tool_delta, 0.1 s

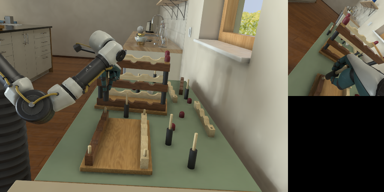R -140 289 936, 0 100 0, 17 0 99, 16, tips 15 29 124, 24 61 125, 6 60 125, -9 38 59, -21 39 53. Base. Camera 455, 2 32 95, 100 -7 0

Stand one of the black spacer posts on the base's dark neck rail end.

R500498514498501500485t501515496i498492498m500494497r500500500l500500500 B500500500
